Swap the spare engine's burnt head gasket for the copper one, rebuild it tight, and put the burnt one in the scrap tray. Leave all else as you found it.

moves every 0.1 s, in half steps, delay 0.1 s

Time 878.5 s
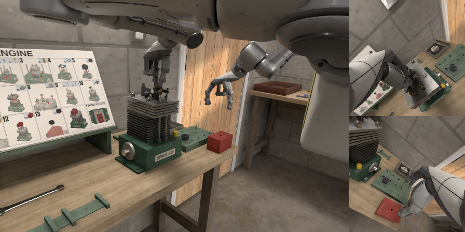C517 R551552479500600500428500569083t510501634i526601636m507600635r489544571e647461481 L490529444499600500554500416001t517462634i517437635m507453578r489456570e452477347

L496498496501604499500t501489497m500500497r500500497
L494496497500602497500t501490497i502510497m500500497r500500497
L493496498500600497500t501489497m500500497r500500497
L494498500501598499500t501490497m500500497r500499497
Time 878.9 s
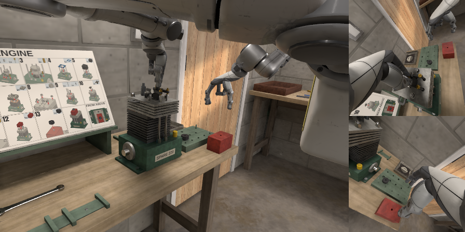C517 R551552478500600500428500569083t510501634i526601636m507600635r489544571e647461480 L490529443499600499481499402000t517461634i517437635m507453574r489456566e449475338

L494496500501596499500
L496496501501600499500t501489497m500500497r500499498
L499496501500590497500t500493498i500506498m500500498
L499496501500550497500t500498500i500502500m500500501r500500501
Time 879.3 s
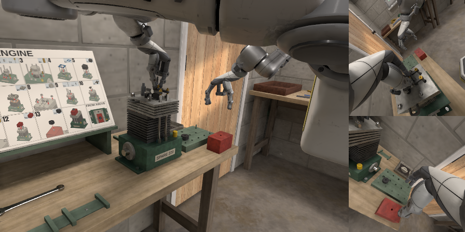C517 R551552478500600500428500569083t510501634i526601636m507600635r489544571e647461480 L489529443499600500421499438000t517461634i518437635m507453571r489455562e451478344

L499498501500500500500t500501500i500500499
L499498501500448500500i500499500
L499498499500412500500t500500499e479460446
L499498496500402500500t500500499
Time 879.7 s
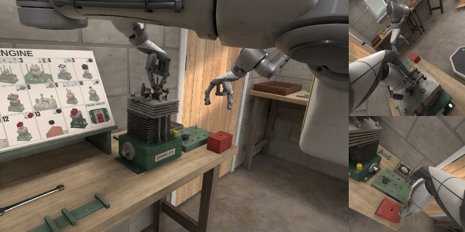C517 R551552479500600500428500569083t510501634i526601636m507600635r489544571e647461480 L489529444500600500418500443004t516464635i518436635m507453572r489455563e452480346

L503496494503402500500t500502500i500497500e488472461
L504498496503400500500e491516479
L504498496503398500500
L503500497503396500500t500502500m500500502r500501503
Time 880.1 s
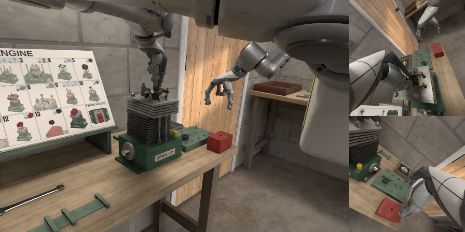C517 R551552478500600500428500569083t510501634i526601636m507600635r489544571e647461480 L489529443499600499476499403006t516465634i518434635m507453572r489455563e449474337

L501498499503394500500i499499500m500499504r500501505
L501498499503394500500m500499504r500501506
L501498499501402501500t500497500i499502500m499501506r500500505
L501498499500440503500t501495500i500505500
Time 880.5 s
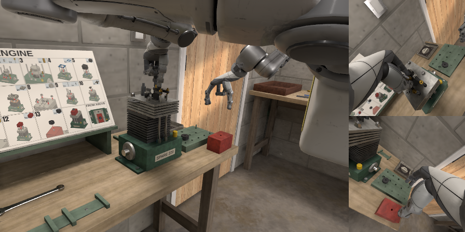C517 R551552478500600500428500569083t510501634i526601636m507600635r489544571e647461480 L489529443501600500550500413009t516467634i517432636m507452575r489457568e452478345

Lt501495500i500505500
L499498496500496503500t500498500i500505500
L500498494499496501500i500502500
L502498496499496501500t501494498i501506498m500500499r500500499
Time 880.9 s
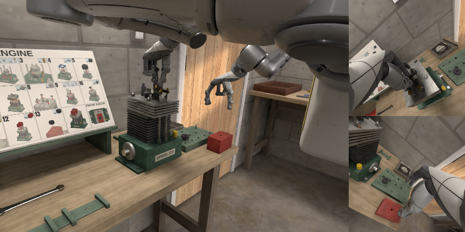C517 R551552478500600500428500569083t510501634i526601636m507600635r489544571e647461480 L489529444500600501571500429003t516464635i517436636m506453580r489456571e455478351

Lt501490497i502510496m500500497r500500497
Lt501488496i502512495m500500496
Lt501489497r500500497
Lt501489496m500500497r500500497
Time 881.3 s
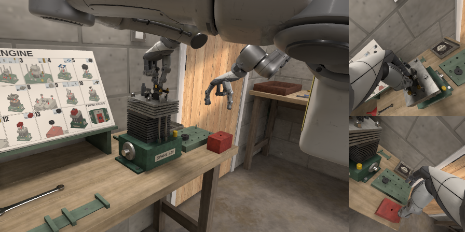C517 R551552479500600500428500569083t510501634i526601636m507600635r489544571e647461480 L489529444500600500572500431001t516462634i517437635m506453577r489456569e455478352

Lt501489497m500500497r500500497
L499498496501502499500t501489497m500500497r500500497
L499496496501506499500t501489497m500500497r500499497
L500496497500530500500t501489497m500500497r500499497
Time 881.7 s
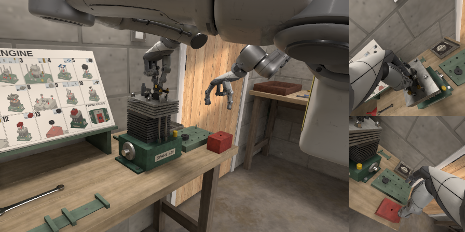C517 R551552478500600500428500569083t510501634i526601636m507600635r489544571e647461480 L489529444500600500572500430001t516462634i517437635m507453574r489456565e455478352

L500498497500566500500t501489497m500500497r500499497
L499498496500594500500t501489497m500500497e469498433
L499498496501604499500t501489497i502511497m500499497r500499498
L499498496501606499500t501489497r499498499
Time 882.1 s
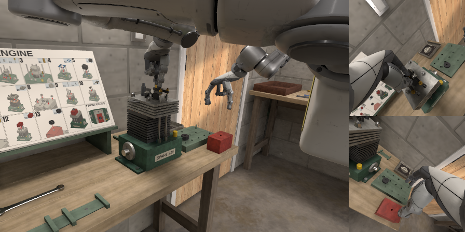C517 R551552478500600500428500569083t510501634i526601636m507600635r489544571e647461480 L489529443500600499537499407000t517462634i517437635m507453570r489455561e451478344

L499498496501602499500t501490497
L499498499501600499500t501490497
L497498500501598499500t500490497
L499498499501598499500t500490497
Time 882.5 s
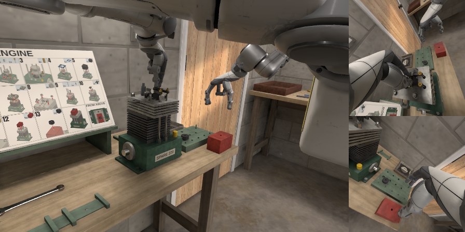C517 R551552478500600500428500569083t510501634i526601636m507600635r489544571e647461480 L489529443499600499464499407001t517462634i518437636m507452568r488453560e449475338

L499498499500600497500t500489496
L501498499500590497500t501493498i501507498
L501498499500552497500t500499500i500502500
L501498499499500499500t500501500i500499500
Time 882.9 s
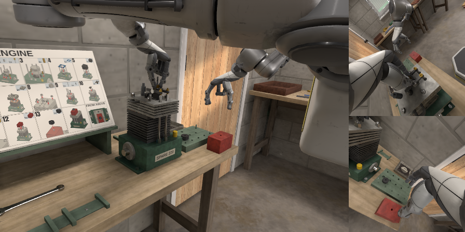C517 R551552478500600500428500569083t510501634i526601636m507600635r489544571e647461480 L489529443499600501413500451001t516462634i518437636m507452568r488453560e452481347

L500498497499446501500e485480467
L499498496500412500500i500499500
L500498494501402499500t500501500i500499500
L503500494501402499500t499503500i499497500
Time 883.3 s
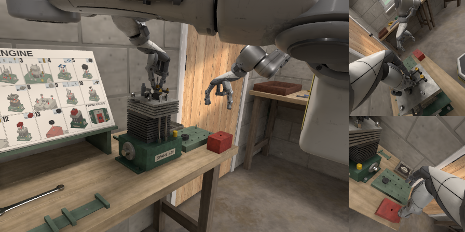C517 R551552478500600500428500569083t510501634i526601636m507600635r489544571e647461481 L489529444500600499437499423004t516464635i518435636m507452568r488453560e450475340

L503500497503402500500t499504500i499496499e492512480
L503498497503398500500t500502500
L501498499503394500500i500499500m500501505r500502505
L501496499501394501500r501503507
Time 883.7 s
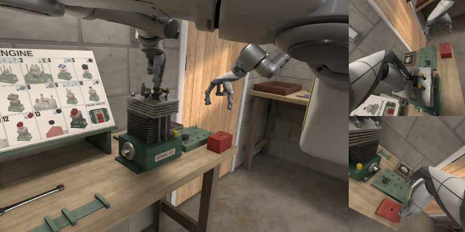C517 R551552478500600500428500569083t510501634i526601636m507600635r489544571e647461480 L489529443500600499494499400010t516467635i517431635m507452568r488453560e449477338

L501500499501394501500m500501508r501503507
L501498499501402501500t500497500i499502500m500500509r500501507
L501498499500440503500t501494500i500505500
L500498497498482504500i500506500r500500502
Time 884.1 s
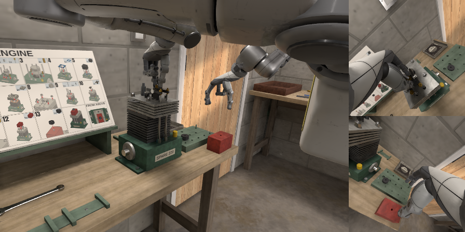C517 R551552478500600500428500569083t510501634i526601636m507600635r489544571e647461480 L489529443502600501564500423008t516466635i517432636m507454577r489457569e453479349

L499500496500498503500t501495500i501506500
L500498494501496501500t500500499
L500498497500498500500t501495498i501505498m500500499
L501500499499512501500t501491497i501510496m500500497r500500497
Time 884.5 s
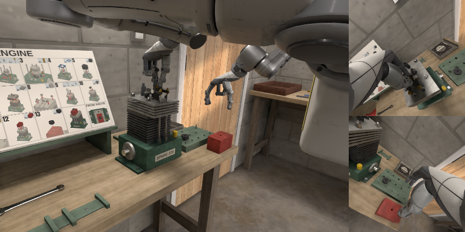C517 R551552478500600500428500569083t510501634i526601636m507600635r489544571e647461480 L489529443500600501571501430002t516463635i517436637m507453580r489457571e455479351

L500500497499548501500t501487496i501512495m500500496e484496466
L502498496500584500500t501488496r500500497
L500496494501602499500t501488497m500500497r500500497
L499498496501604499500t501489497m500500497r500500497
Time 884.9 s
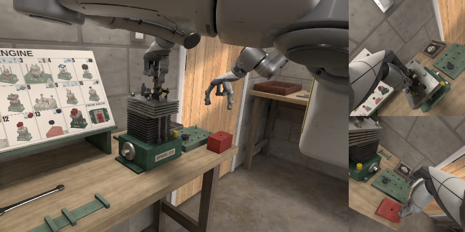C517 R551552478500600500428500569083t510501634i526601636m507600635r489544571e648462480 L489529444499600500546500411000t517462634i517437635m507453577r489457568e452478345

L500498497501604499500t501489497i502512496m500500497r500500497
L500498497501602499500t501489496m500500497r500499497
L497498497500600497500t501489496m500500497r500499497
L499498499500600497500t501489496m500500497r500499497
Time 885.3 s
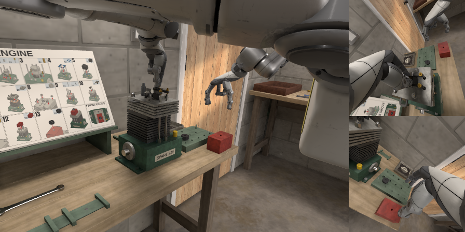C517 R551552478500600500428500569083t510501634i526601636m507600635r489544571e648462480 L489529443499600500472499404000t517461634i517437635m507452573r489456564e449476337

L501496499500602497500t501489497m500500497r500499498
L501496499501602499500t501491497i502510497e528532573
L501496499500568497500t500496499i500504499m500500501
L501498499499522499500t500500499i500499500r500501501
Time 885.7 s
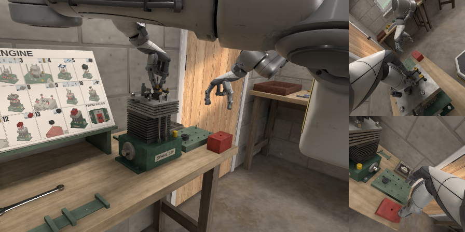C517 R551552478500600500428500569083t510501634i526601636m507600635r489544571e647462480 L489529443499600501415500447001t517462634i517437635m507452570r489455561e452480346

L500498497499466501500t500500499
L499498496499422501500i500499500
L500496494500404500500t500501500i500499500
L502498496501402499500t499502501i499497500
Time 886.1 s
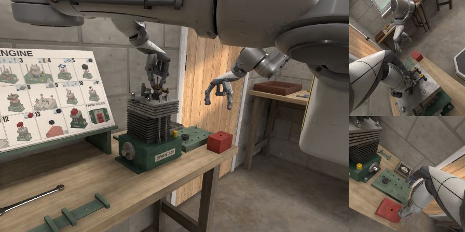C517 R551552478500600500428500569083t510501634i526601636m507600635r489544571e647461480 L489529444499600499425499434003t516463633i517436635m507452571r489456562e451478344

L503500497503402500500t499503500e489500471
L503500497503398500500t500501500i499498499
L503498497504394499500t500501500i500499500m500500502r500500504
L503496497503394500500m500499504r500501506
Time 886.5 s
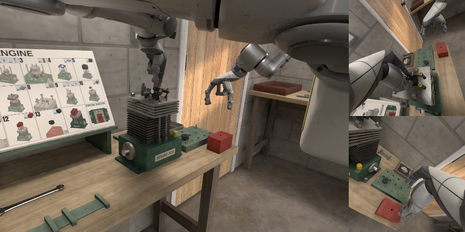C517 R551552478500600500428500569083t510501634i526601636m507600635r489544571e647461480 L489529443500600499487499401007t516466634i517433635m507452571r489456562e449476338

L503498497501394501500m500499504r500501506
L501498499501394501500m500501507r500500506
L501498499501424501500t500497500i500504500
L500498497500468503500t500496500i500505500r500500502
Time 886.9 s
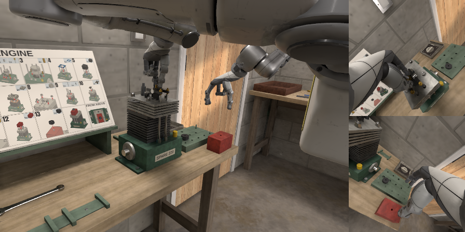C517 R551552478500600500428500569083t510501634i526601636m507600635r489544571e647461480 L489529443501600500559500420008t516467634i517432636m507452577r489457570e453479348

L499498496t501496500i501505500
L499498496500496503500t501496500i500501500
Lt500499500i500503499
L501498499500502500500t500495498i501508497m500500498r500500498
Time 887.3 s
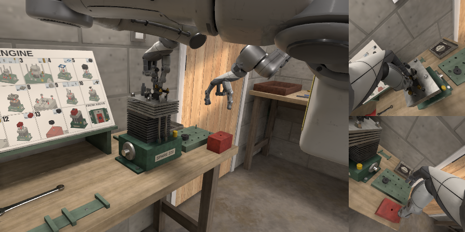C517 R551552478500600500428500569083t510501634i526601636m507600635r489544571e647461480 L489529443500600501571500429003t516463634i517435636m507453580r489457572e455479351

L500498497500532500500t501491497i502512496m500500496r500500497
L500498497500572500500t501490496i502512496r500500497
L500498494500596500500t501490497m500500497r500500497e471500434
L500498494500604500500t501490497m500500497r500500497
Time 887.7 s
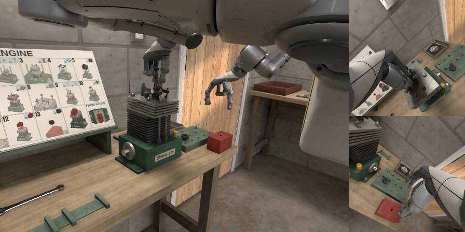C517 R551552479500600500428500569083t510501634i526601636m507600635r489544571e647461480 L489529444500600500552500415001t516463634i517437635m507453577r489457569e452479347

L500498494501604499500t501490497m500500497r500500497
L499498496501604499500t501490497m500500497r500500497
L497498497500602497500t501491497m500500497r500499497
L497498497500600497500t501490497m500500497r500499497
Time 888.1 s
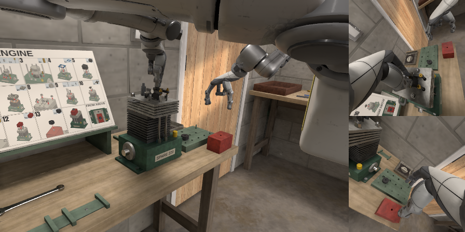C517 R551552478500600500428500569083t510501634i526601636m507600635r489544571e647461480 L489529443499600500479499402001t517462634i517437635m507453573r489457565e449476337

L500498497500600497500t501490497m500500497
L500498497501604499500t501490497m500500497r500499498
L500496497500586497500t500495498i501506498m500500499r500499499
Lt500499500i500501500m500500502r500500501
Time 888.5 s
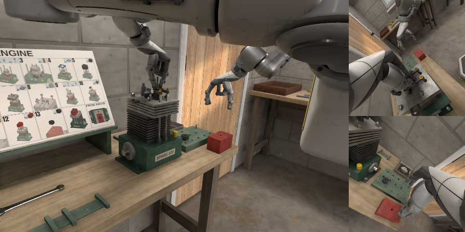C517 R551552478500600500428500569083t510501634i526601636m507600635r489544571e647461480 L489529443499600501419499441001t517462634i517437635m507453570r489455562e451480345

L501496499500488500500t500501500i500499500m500500502
L500496497500438500500
L500496494500426500500t500501500i500499500e481468454
L503496494501456499500i500499500
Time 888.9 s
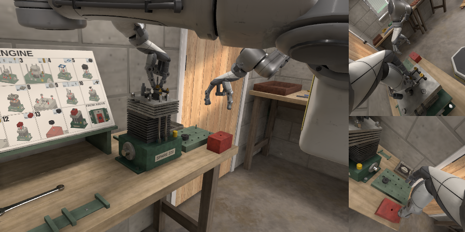C517 R551552478500600500428500569083t510501634i526601636m507600635r489544571e647461480 L489529444500600500420500440003t516464634i517436635m507453571r489455562e451480345

Lt500502500i500498500
hold
hold
hold
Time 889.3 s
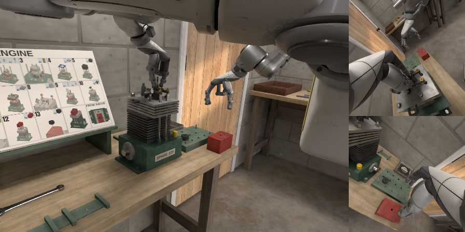C517 R551552479500600500428500569083t510501634i526601636m507600635r489544571e647461480 L489529444500600500433500426006t516466634i517434635m507453571r489455563e450477341

L499498496500460500500
L499500496499422501500i499499500m500500502r500501501
L503498494500404500500m500501503r500501504e492508480
L504498496503398500500t500501500m500502504r500501506
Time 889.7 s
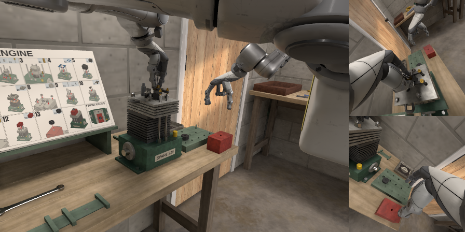C517 R551552478500600500428500569083t510501634i526601636m507600635r489544571e647461480 L489529443500600499456499410007t516466634i517433636m507453572r489456563e449473338

L501500499503394500500m499502504r500500506
L501498501503394500500m499500502r500500504
L503498500501394501500m500500502
L503498497500398503500i500502500m500498504r500500502
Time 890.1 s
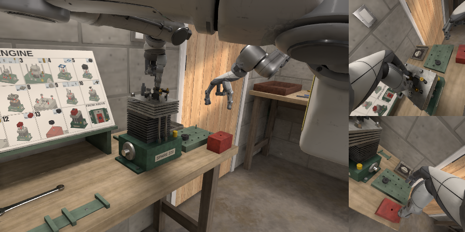C517 R551552478500600500428500569083t510501634i526601636m507600635r489544571e647461480 L489529443501600500529500404007t516466634i516432636m507455576r489456570e450478341

L503498497500432503500t501497501i501505500r500500501
Li501506500
Lt501496500i501506500
L499498496499496501500t501495500i500501500
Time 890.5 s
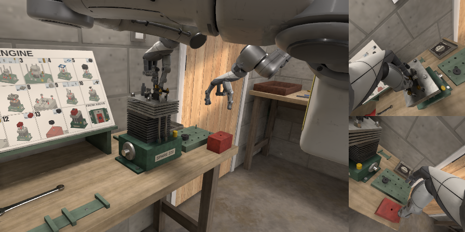C517 R551552479500600500428500569083t510501634i526601636m507600635r489544571e647461480 L489529444500600501571500429004t516464635i517435636m507453580r489457571e454479351

L499500496500498500500t500498499i500504498
L502500496500506500500t500494498i501509497m500500499r500500499
L500498497500540500500t501490497i502513496m500500496r500500497
L500498497500578500500t501489497i502514496r500500497
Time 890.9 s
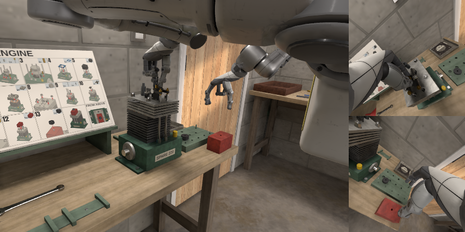C517 R551552478500600500428500569083t510501634i526601636m507600635r489544571e647461480 L489529444500600500570500429002t516463634i517436636m507453580r489456571e455479351

L499498493500600500500t501489497m500500497r500500497e469498430
L496498493503606500500t501489496m500500497r500500497
L496498496501604499500t500489497m500500497r500500497
L496498496501602499500t500490497m500500497r500500497
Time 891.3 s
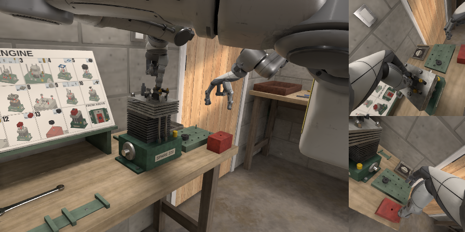C517 R551552478500600500428500569083t510501634i526601636m507600635r489544571e648462480 L490529444499600500513500401001t517462634i517437636m507452575r489456567e449478340

L494500497501600499500t500490497m500500497r500499497
L494498500501600499500t500489497m500500497r500499497
L496498498499602499500t500489497m500500497r500499497
L496498501499604499500t500489497m500500497r500499498
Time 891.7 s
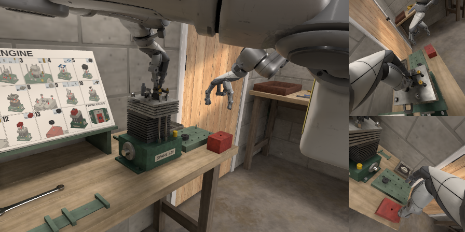C517 R551552478500600500428500569083t510501634i526601636m507600635r489544571e648462480 L490529443499600500443499418001t516462634i517438636m507452571r489456563e449477339

L497498500500578497500t500489497m500499497e525526564
L499498501501538499500t500489496r500498499
Lt500489496
Lt500489496
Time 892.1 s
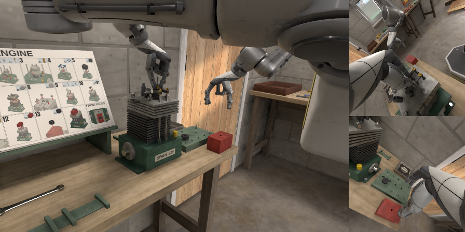C517 R551552479500600500428500569083t510501634i526601636m507600635r489544571e647460481 L489529443500600500409500459001t516462634i517438636m507451568r489454561e453482349

L500498497t500489497
Lt500489497
Lt500489497
Lt500489497
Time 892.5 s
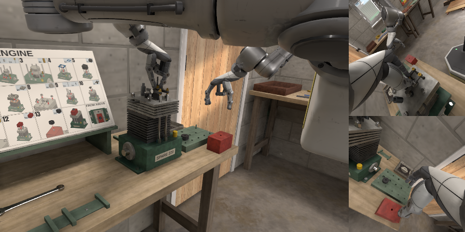C517 R551552478500600500428500569083t510501634i526601636m507600635r489544571e647461481 L490529443500600500409500459001t516462634i517439636m507451568r489453560e453482349

Lt500489496
L500498497t500489496
Lt500489497
Lt500489497
Lt500489497
L500498497t500489497
Lt500489497
Lt500489497
Lt500489496
Lt500492497i501508497
L500498500500496500500t500497499i501503499
L497498503500486500500t500500501i500499500
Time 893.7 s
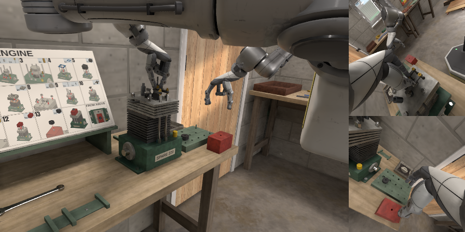C517 R551552478500600500428500569083t510501634i526601636m507600635r489544571e647461481 L490529443500600501409500459001t516462634i517439636m507451568r489453560e453482349

L496496501500452500500t500501500
L497498500500416500500
L499498496501402501500t500500499i500500499
L500498494503404500500t500503500i500498500
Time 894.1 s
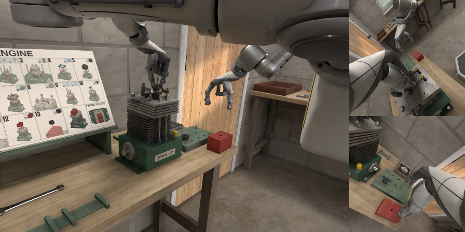C517 R551552479500600500428500569083t510501634i526601636m507600635r489544571e647461481 L489529444499600499427499431004t516464634i517436636m507451568r489453560e451479343

L502500496504404499500t499504500i499495499m500501503r500501503
L503500497504400499500t500502500i499495499m500501505r500503506
L503498497503398500500i499497500m500501508r500503507
L503498497501396501500i500500501r500502507
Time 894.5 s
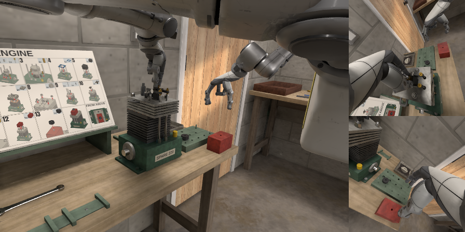C517 R551552478500600500428500569083t510501634i526601636m507600635r489544571e647461481 L489529443500600499490499401009t516467634i517432635m507452571r489455563e449476337

L501498499501394501500i500502500m499499504e524502560
L501498499501396501500m499500505r500500503
L501496499501428501500t500496500i500504500
L503496497500472503500i501505500
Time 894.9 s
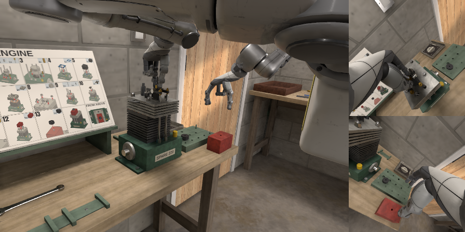C517 R551552478500600500428500569083t510501634i526601636m507600635r489544571e647461480 L489529443501600501561500421008t516467634i517432635m507452578r489457570e453477348

L499498496t501496500i501505500
L499498496499496501500t501496500i501506500
Lt500499499i500502499
L502500496500504500500t500495498i500506497m500500498r500500499
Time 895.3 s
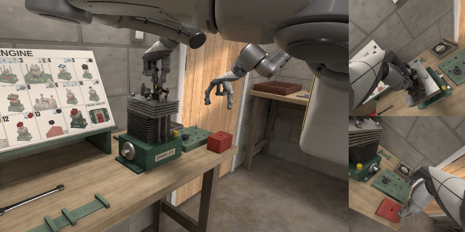C517 R551552478500600500428500569083t510501634i526601636m507600635r489544571e647461480 L489529444500600501571500430003t516463635i517436636m506453580r489457571e455477352

L502500496500538500500t501490497i501510496m500500496r500500497
L500498494500576500500t501489497i502511496e475504447
L499498496500598500500t501490497m500500497r500500497
L499498496501604499500t501491497m500500497r500500497
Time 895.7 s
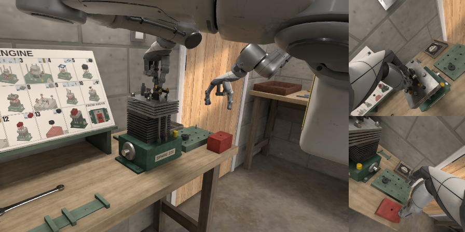C517 R551552479500600500428500569083t510501634i526601636m507600635r489544571e647461481 L489529444500600499550500414001t517462634i517437635m506452577r489456569e452477346

L499498496501604499500t500491497m500500497r500500497
L500498497501602499500t500492497m500500497r500500497
L500498497501600499500t500492498m500500497r500499497
L497498497501598499500t500491498m500500497r500499497
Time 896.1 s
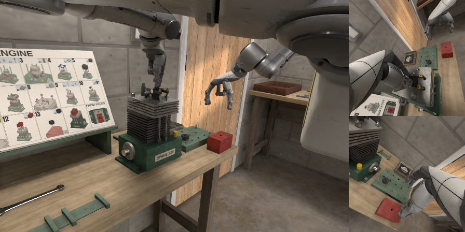C517 R551552478500600500428500569083t510501634i526601636m507600635r489544571e647461481 L489529443499600499478499402001t517461633i517437635m506452574r489456565e449475338

L499496499500598497500t500491498m500500497
L500496497500600497500t500491497m500500497r500499498
L501496499500584497500t500495498i500506498m500500499r500499499
Lt500499500i500501500m500500502r500500501
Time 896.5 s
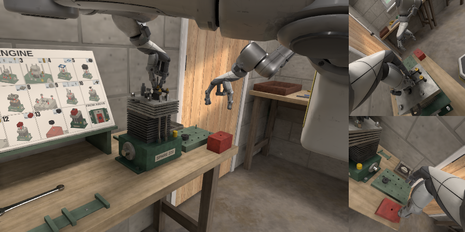C517 R551552478500600500428500569083t510501634i526601636m507600635r489544571e647461481 L489529443499600500419499441001t517461634i518437635m507452570r489455562e451478345

L501496499500490500500t500501500i500499500m500500502
L500496497500438500500e483474458
L499498496500408500500t500500499i500499500
L500498494500402500500t500501500i500499500
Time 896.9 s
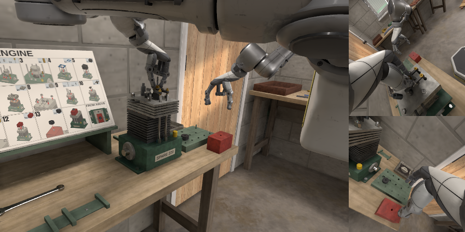C517 R551552478500600500428500569083t510501634i526601636m507600635r489544571e647461481 L489529444499600500420499440004t516464634i518436635m507452571r489455562e451478345

L503498494501404499500i500498500e488486464
L504498496504402499500t500501500e492524483
L502500496503400500500
L501498499503398500500t500501500m500500502r500501502
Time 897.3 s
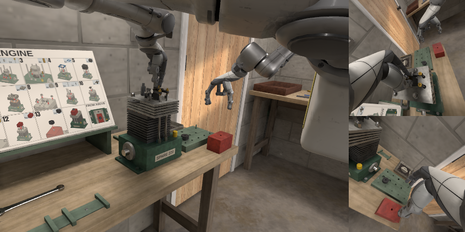C517 R551552478500600500428500569083t510501634i526601636m507600635r489544571e647461481 L489529443500600499479499402006t516465634i518433635m507452571r489455563e449474337

L501498499501394501500t500501500i499499500r500501505
L501498499501394501500t500502500m500500502r500501506
L501496499501404501500t500499500i499501500m500501507r500500506
L501496499500446503500t501496500i500504500m500501507r500500504
